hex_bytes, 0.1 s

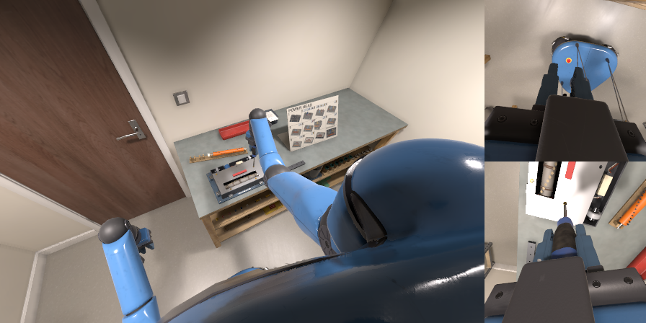R 69 715 638, 0 100 0, -79 0 62, 30. L -378 759 160, 0 100 0, 89 0 45, 22. Base. Head -27 52. Camera 1763, 0 79 62, 100 0 0

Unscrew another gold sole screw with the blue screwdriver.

8008018008107FD573FFB800800800800800800C4B800800800800800
